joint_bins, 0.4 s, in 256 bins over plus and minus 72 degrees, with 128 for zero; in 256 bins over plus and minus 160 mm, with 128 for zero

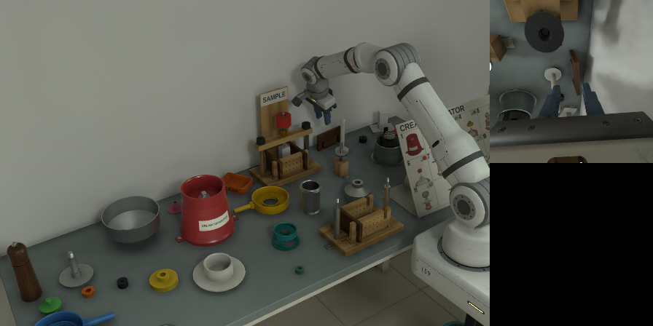R joints 91 46 70 -23 55 -81, -21 -703 146, -32 -18 -93, 6 -98 17, 34. Torso joints 420. Base. Camera 1116 695 1065, -43 -74 -52, -84 53 -6

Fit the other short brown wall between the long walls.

131 139 120 123 124 130 80 128 128 128 128
